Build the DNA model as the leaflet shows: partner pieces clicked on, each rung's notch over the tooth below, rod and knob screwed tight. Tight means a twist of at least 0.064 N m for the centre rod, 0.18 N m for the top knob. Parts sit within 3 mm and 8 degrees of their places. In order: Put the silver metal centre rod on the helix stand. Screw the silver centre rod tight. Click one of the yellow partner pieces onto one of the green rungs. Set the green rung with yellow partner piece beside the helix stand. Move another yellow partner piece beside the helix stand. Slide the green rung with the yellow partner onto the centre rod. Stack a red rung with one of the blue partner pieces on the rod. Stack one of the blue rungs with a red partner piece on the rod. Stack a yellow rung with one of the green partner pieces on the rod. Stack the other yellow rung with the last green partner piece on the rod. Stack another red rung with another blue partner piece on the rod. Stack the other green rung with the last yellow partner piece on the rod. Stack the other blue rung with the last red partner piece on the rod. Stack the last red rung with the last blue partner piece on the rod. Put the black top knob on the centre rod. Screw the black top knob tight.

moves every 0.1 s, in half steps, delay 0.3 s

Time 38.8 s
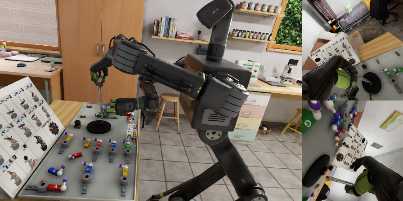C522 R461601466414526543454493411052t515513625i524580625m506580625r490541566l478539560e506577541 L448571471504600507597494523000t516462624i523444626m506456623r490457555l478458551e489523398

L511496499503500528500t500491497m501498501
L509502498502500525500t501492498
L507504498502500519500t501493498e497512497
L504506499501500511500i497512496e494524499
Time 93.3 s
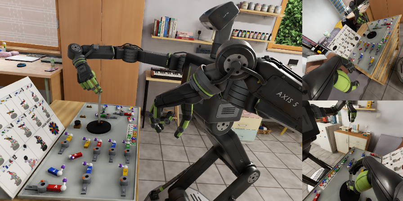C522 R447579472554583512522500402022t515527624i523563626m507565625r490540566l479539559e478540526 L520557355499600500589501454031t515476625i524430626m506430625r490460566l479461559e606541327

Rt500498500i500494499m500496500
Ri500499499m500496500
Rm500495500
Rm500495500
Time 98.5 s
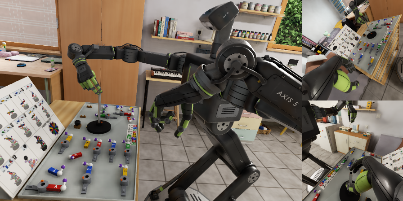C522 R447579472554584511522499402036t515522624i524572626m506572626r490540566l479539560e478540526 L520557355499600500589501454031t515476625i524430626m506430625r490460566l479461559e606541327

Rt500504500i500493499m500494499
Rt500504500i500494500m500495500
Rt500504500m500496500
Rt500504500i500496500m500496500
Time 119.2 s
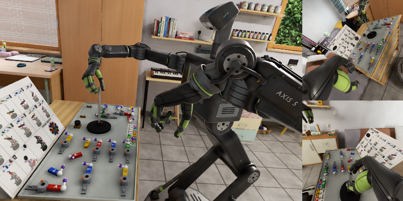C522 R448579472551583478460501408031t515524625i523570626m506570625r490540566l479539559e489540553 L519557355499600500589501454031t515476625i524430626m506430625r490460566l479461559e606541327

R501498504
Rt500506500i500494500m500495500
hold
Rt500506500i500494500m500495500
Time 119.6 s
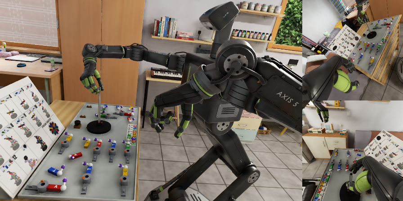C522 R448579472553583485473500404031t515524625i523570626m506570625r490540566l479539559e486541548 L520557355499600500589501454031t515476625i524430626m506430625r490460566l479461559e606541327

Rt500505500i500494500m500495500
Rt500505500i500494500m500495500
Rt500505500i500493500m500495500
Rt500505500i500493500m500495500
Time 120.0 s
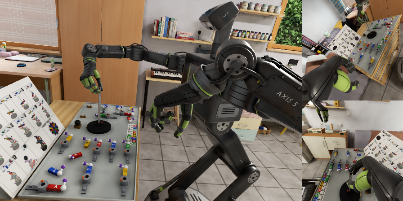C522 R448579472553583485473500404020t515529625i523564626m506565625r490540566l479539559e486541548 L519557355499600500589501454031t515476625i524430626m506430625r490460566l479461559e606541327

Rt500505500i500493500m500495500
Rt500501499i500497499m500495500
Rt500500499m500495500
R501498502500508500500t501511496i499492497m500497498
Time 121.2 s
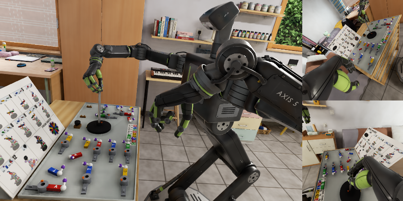C522 R448579472547584471446501416002t514537624i525553626m506557625r490540562l479539556e493540558 L520557355499600500589501454031t515476625i524430626m506430625r490460566l479461559e606541327

R503498505500538500500i496482492m499485492r500501498l500501498
R503498503500538500500t507533484m499484491l500501498
R505498503500538500500t507534483r499501498
R506498501500538500500t507537480i491484492m496482489r499501499l500501499
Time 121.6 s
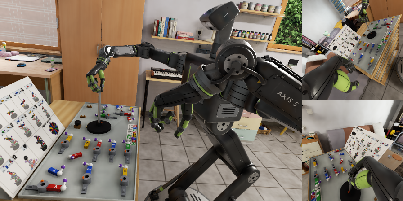C522 R448579472536584459424501435002t514537624i524553626m506557625r490540559l479540553e499538565 L520557355499600500589501454031t515476625i524430626m506430625r490460566l479461559e606541327

R506498501498538500500t507538479i491483492m496481489
R506496499498538500500i491482491r500502499e509490506
R506498499500538500500i493480490
R506500501500538500500
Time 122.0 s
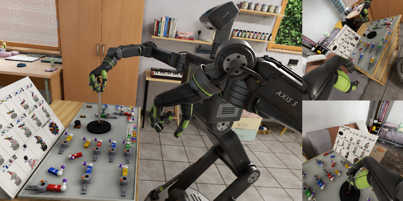C522 R448580473523584451408501460001t515538624i528551625m509557625r490541557l478541552e504536569 L519557355499600500589501454031t515476625i524430626m506430625r490460566l479461559e606541327

R506500501498538500500
R506500501498538500500t510537480m498480488
R506498501500538500500
R506498501500538500500e480490481
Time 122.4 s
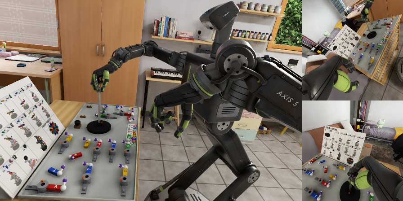C522 R449579472508584447401501487002t513538624i524553626m507557625r490543556l478541551e505535570 L520557355499600500589501454031t515476625i524430626m506430625r490460566l479461559e606540327

R506498499498538500500
R506498499498538500500
R506498499500538498500
R504498499500530498500
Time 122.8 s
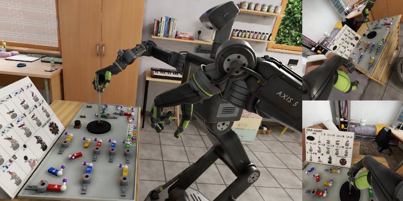C522 R449579472492584447401500516002t514538624i524553626m507557625r490543556l478541551e502534567 L519557355499600500589501454031t515476625i524430626m506430625r490460566l479461559e606540327

R504498501500514500500
hold
hold
R503498503500496502500t507529486i495485493m499485491
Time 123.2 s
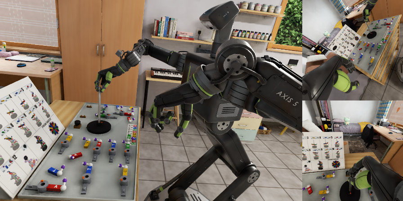C522 R449580472478584451409501542002t514538624i524552626m506557625r490543556l478541551e496532561 L519557355499600500589501454031t515476625i524430626m506430625r490460566l479461559e606540327

R504498501501494502500t502511497i498495498m499495498
R502498500500496502500t500499500i501500500m499501500
Rt499497500i502501500m499503501
Rt499495499i501504499m500505500
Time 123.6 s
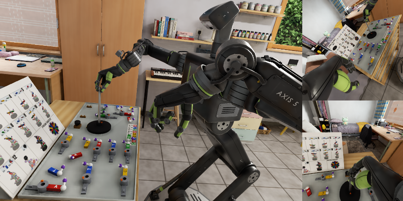C522 R449580472477584451409500542002t515538624i523554626m507557625r490543556l478541551e496533561 L519557355499600500589501454031t515476625i524430626m506430625r490460566l479461559e606540327

Rt500486499i500513498m500516500r500498503l500499502
Rt500488500i501518498m500517500r500498506l500498505
Rt501492500i500513499m500507500r500499504l501498505
Rt501498500i499504500m500499500r500500502l501498503
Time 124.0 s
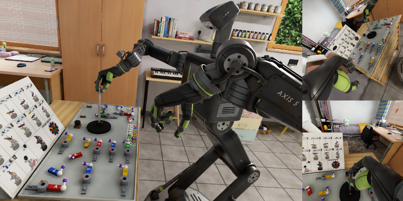C522 R449580472477584451409499541008t515535624i524556627m506559625r490543556l478541551e496533561 L520557355499600500589501454031t515476625i524430626m506430625r490460566l479461559e606540327

Ri499498501m500496500r500500502l501499503
R501498504l500500502
Rr500500502l500500502
Rr500500502
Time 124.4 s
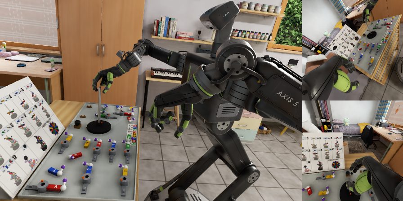C522 R449580472478584451409499541034t515523624i524573624m506573625r490541561l479539556e496533561 L520557355499600500589501454031t515476625i524430626m506430625r490460566l479461559e606540327

Rr500500502l500500501
Rr500500502
hold
R500498502500482498500r500499501e516500518
R497500503501448496500
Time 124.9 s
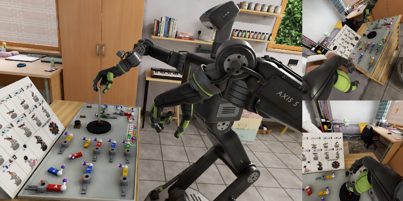C522 R449580472477584451409499541032t515523624i524570625m506570625r490541565l478539559e496533561 L520557355499600500589501454031t515476625i524430626m506430625r490460566l479461559e606540327

R496500507499430496500e550504547
R496496507498434500500e539498534
R495494503498438501500
R494498501498442500500
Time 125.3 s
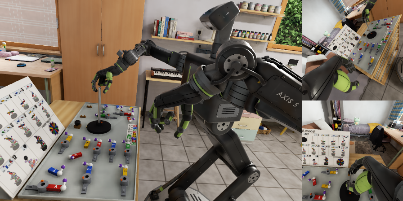C522 R449580472492585448401502517032t515523624i524570625m506570625r490540566l478539559e500534566 L520557355499600500589501454031t515476625i524430626m506430625r490460566l479461559e606540327

R494498501500444500500
R494498501500444502500
R494498499500442502500e474528481
R496498499500434500500e461538468
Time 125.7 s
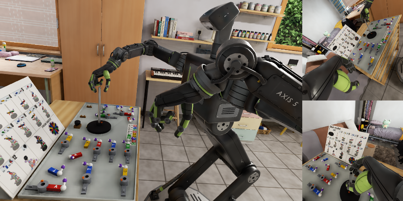C522 R449580473517584448404502471032t515523624i524570625m506570625r490540566l478539559e505534570 L520557355499600500589501454031t515476625i524430626m506430625r490460566l479461559e606541327

R497500497500428500500
R498498493498420500500
R498496491498414500500
R498496491498412500500
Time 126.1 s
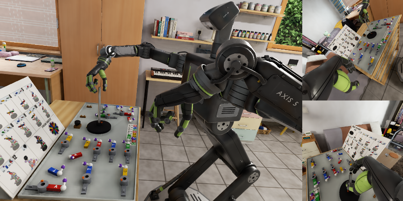C522 R448580473539584462428502431032t515523624i524570625m506570625r490540566l478539559e499539566 L520557355499600500589501454031t515476625i524430626m506430625r490460566l479461559e606540327

R500498492500416500500
R501498496500444502500
hold
R503498505502496500500
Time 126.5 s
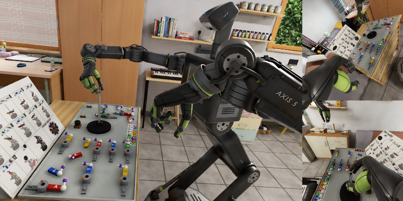C522 R448579472555583491484500401032t515523624i524570625m506570625r490540566l478539559e485543547 L519557355499600500589501454031t515476625i524430626m506430625r490460566l479461559e606541327

R503498505
hold
hold
hold
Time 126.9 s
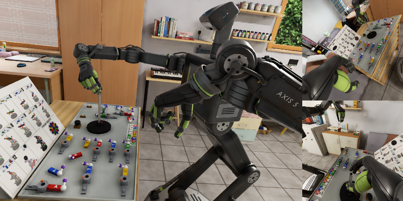C522 R448579472555583500501500400032t515523624i524570625m506570625r490540566l478539559e481543537 L520557355499600500589501454031t515476625i524430626m506430625r490460566l479461559e606541327

hold
R502500500
hold
hold
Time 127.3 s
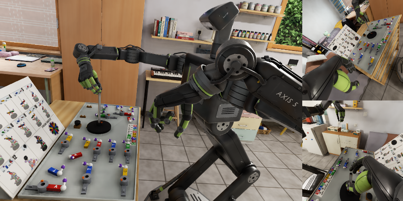C522 R448579472555583501501500400032t515523624i524570625m506570625r490540566l478539559e481543536 L519557355499600500589501454031t515476625i524430626m506430625r490460566l479461559e606541327

R501498502
hold
Rt500503500i500495500m500495500
hold
Rt500503501i500494500m500495500
Rt500503501i500494500m500495500
Rt500504500i500494500m500495500
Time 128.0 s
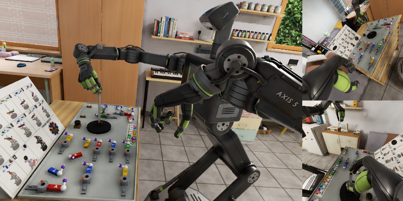C522 R448579472555583501501500400028t515524624i524568626m506568625r490540566l478539559e481543536 L520557355499600500589501454031t515476625i524430626m506430625r490460566l479461559e606541327

Rt500506500i500494500m500495500
Rt500505500i500494500m500495500
Rt500505500i500494500m500495500
Rt499505500i500494500m500495500
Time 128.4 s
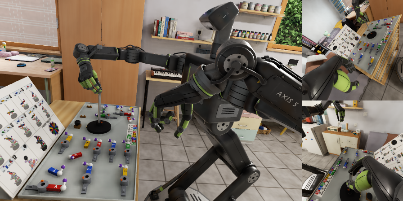C522 R448579472555583501501500400017t515528625i524560626m506561625r490540566l478539559e481543536 L520557355499600500589501454031t515476625i524430626m506430625r490460566l479461559e606541327

Rt499505500i500499499m500497500
Rt500502500i500498499m500499500
Rt501514495i498491496m499493496r500500499
Rt503527488i496484494m499486493r500500497l501501498
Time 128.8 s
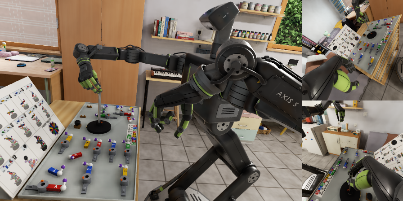C522 R448579472555583501501500400007t515534625i524556626m507557626r490540566l478539559e481543536 L520557355499600500589501454031t515476625i524430626m506430625r490460566l479461559e606541327

Rt505537480i494479490m498481489l501501497
R501498504500510500500r500500497
R503498505500532500500t505535481m497481489r500500497l501500498
R502496507500548500500i493482491m497480488r500500497l500500498e533496568
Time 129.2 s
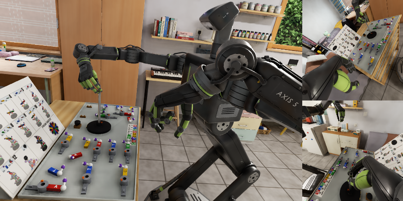C522 R448580472555583501501500400003t515537624i524553626m507556625r490540564l479539558e481543536 L520557355499600500589501454031t515476625i524430626m506430625r490460566l479461559e606541327

R504496509500552500500t506535481i493483492r500500497l500500498
R504498507498552500500
R502498507498554500500t508534482i495481491r500501497l500501498
R502500507500554500500e542488556
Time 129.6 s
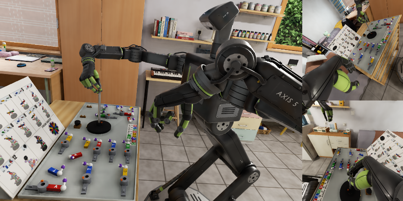C522 R448579472554583487475501403002t514538624i525552625m507557626r490540561l479540555e485543545 L520557355499600500589501454031t515476625i524430626m506430625r490460566l479461559e606541327

R502500507502554500500
R504500507502554500500i497480490r499501499l500501498
R504500507500554500500
R504500507500552500500
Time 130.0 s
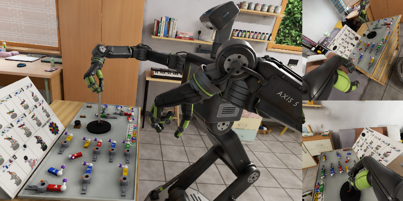C522 R448579472544584467439501421003t514537624i522554626m505556625r490541558l479540553e494542559 L520557355499600500589501454031t515476625i524430626m506430625r490460566l479461559e606540327

R507500506500552500500r500501499
R507500506500552498500
R507500506500554498500
R507500504502554499500e503490503
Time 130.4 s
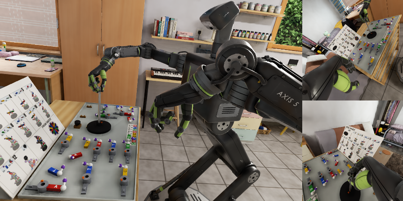C522 R449579472527584453413500451002t514538624i524552625m506556625r490542557l478541551e502539568 L520557355499600500589501454031t515476625i524430626m506430625r490460566l479461559e606540327

R507500504500554498500e494488492
R505500503500554500500m499478487r500501499
R506500501500554500500
R506500501500554500500t512532483
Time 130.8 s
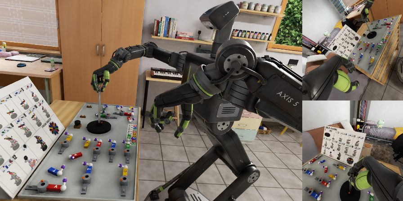C522 R449579472507584446401501489001t512539623i524552625m506558626r490542556l478541551e505537571 L520557355499600500589501454031t515476625i524430626m506430625r490460566l479461559e606540327

R506500501500554500500
R504500501500544500500
R502500500498524500500t513532483m498476486
hold
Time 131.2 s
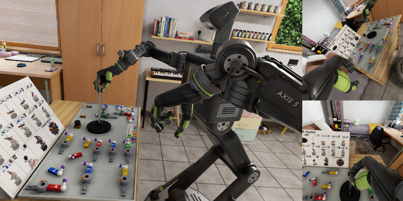C522 R449579472485584448404500529001t511539623i524552625m506558626r490543556l478541551e500536566 L520557355499600500589501454031t515476625i524430626m506430625r490460566l479461559e606540327

hold
R503500505501498502500t512526488i496485493m498480488
R503500505501494502500t505510497i498494498m499492497
Rt500499500i500501500m500501500
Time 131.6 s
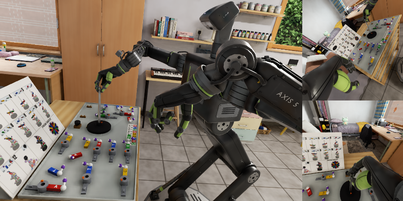C522 R449580472477584451410501543001t510539623i524552625m507558626r490543556l478541551e495535561 L519557355499600500589501454031t515476625i524430626m506430625r490460566l479461559e606540327

Rt500497500i500503500m500503500
R501500504500500502500t500495500i500504499m500504499
Rt502484501i500516500m500514499r500499502l501498502
Rt504483501i500519499r500498506l501498505
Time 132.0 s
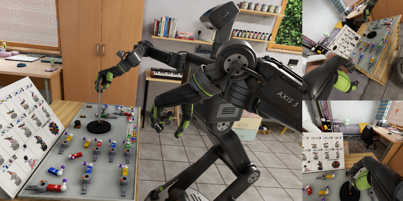C522 R449579472478584451409499541005t510538623i524555626m507560627r490543556l478541551e496535561 L520557355499600500589501454031t515476625i524430626m506430625r490460566l479461559e606540327

Rt504488501i499516499m500508499r500499505l500499504
Ri499505500r500499503l500501504
Rr500498504l500500504
Rt501500500l501499504
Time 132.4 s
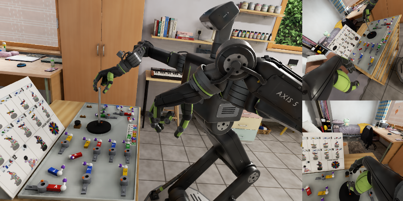C522 R449580473477584451409499541035t513523624i524572625m507573626r490541560l479539554e496535561 L520557355499600500589501454031t515476625i524430626m506430625r490460566l479461559e606540327

R502496500i500499500
Ri500499500r500500502
Rr500501501
Rr500501501
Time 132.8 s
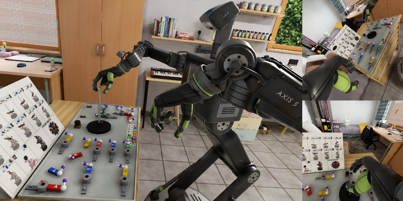C522 R449580472477584451409499541038t514520624i524574626m507573625r490539564l479539559e496535561 L520557355499600500589501454031t515476625i524430626m506430625r490460566l479461559e606540327

hold
R502486500t501503500i500498500m500499500e500488498
R502464500t501515497i499492498m499493498r500500499l500500498e502480499
R497444495502498499500t501505500i500497500m499498500r499500500l500501500e499472494
R492434484507494496500t501515496i499491498m499492498r500500498l500501498
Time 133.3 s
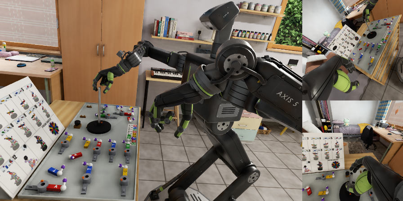C522 R449579472477584451409499541038t515520624i524573625m507573625r490540566l479539559e496535561 L520557355499600500589501454031t515476625i524430626m506430625r490460566l479461559e606540327

R483464461514488493500t500500501i500499500m500499500r500500501l500500501
R471522435518486492500t499493502i501503501m501501501
R467568418520484493500
R472584413522480493500e446508400
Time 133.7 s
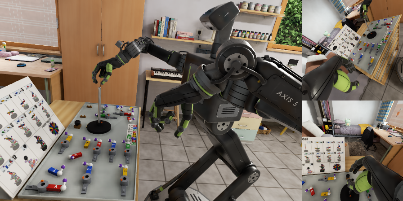C522 R448568469480586454407499538018t516533622i523565624m506567624r490540564l479540558e495529559 L520557355499600500589501454031t515476625i524430626m506430625r490460566l479461559e606541327

R486588414525480492500t500498500i500501500
R503590414526480494500
R518592418526480496500
R528594420526480496500e478530388
